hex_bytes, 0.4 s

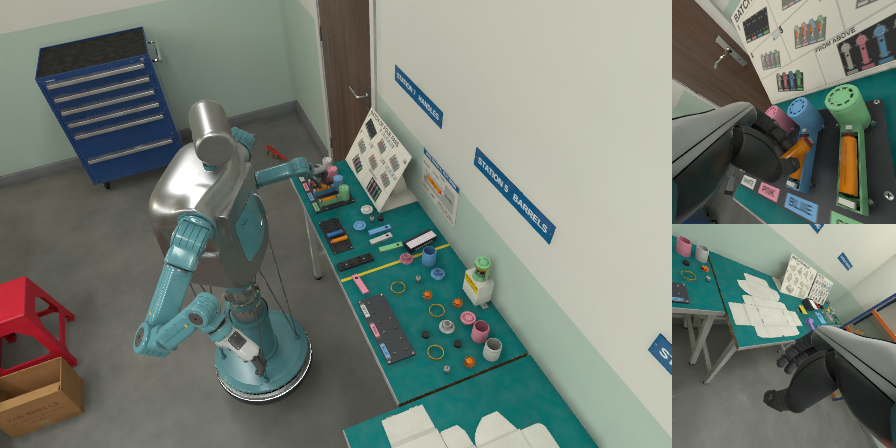R -316 1206 668, 1 100 0, 82 -1 -57, 38, tips 15 20 125, 21 73 125, 4 73 125. L -173 1463 1701, 5 100 7, -46 9 -89, 12, tips 16 -33 124, 21 -60 125, 4 -60 125. Base. Camera 1536, -5 71 70, 100 7 0

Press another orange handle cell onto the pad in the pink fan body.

8008008008008008009A48008008008008008008008008007307018248017AE460FFB800800800800800800800800800800800800
